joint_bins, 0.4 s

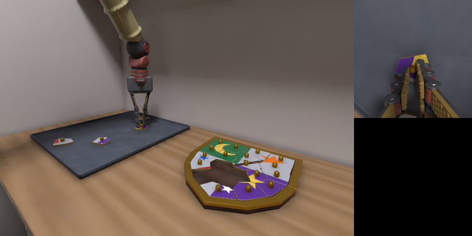R joints 5 45 30 65 0 40 -45, 716 -56 36, 0 0 -100, -65 76 0, 11. Torso joints 339. Base. Camera 127 -460 265, 88 37 -29, 39 -92 1

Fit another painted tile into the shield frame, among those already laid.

140 110 130 142 127 130 97 0 128 128 128 128
